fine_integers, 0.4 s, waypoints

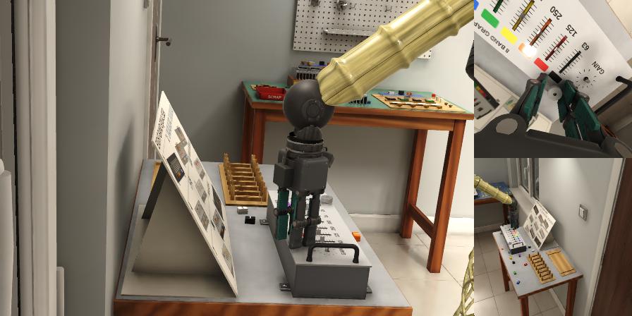R 762 -393 78, 0 0 -100, 46 89 -1, 31. Camera 1751 54 517, -83 -49 -28, -52 85 7
76248,-39255,7839,-7496,-30473,78,3140

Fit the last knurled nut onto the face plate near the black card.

76374,-39240,7888,5631,-30900,17,3143
